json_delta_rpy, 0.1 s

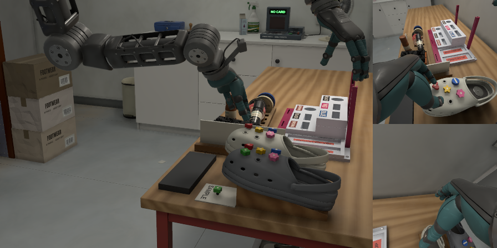R 432 -333 284, 14 4 -99, -49 -87 -10, 96, tips 15 -12 123, 21 106 124, 4 106 125, -13 107 122. L 326 -136 163, 0 -45 -89, -95 -28 13, 20, tips 15 -22 124, 15 -71 126, 7 -44 74, -10 -40 66. Base. Camera -620 -506 476, 82 47 -32, 50 -87 0

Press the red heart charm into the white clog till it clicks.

{"left": {"position": {"x": -0.5, "y": -1.4, "z": -2.2}, "rotation": {"roll": 3.9, "pitch": 1.4, "yaw": -0.6}}}
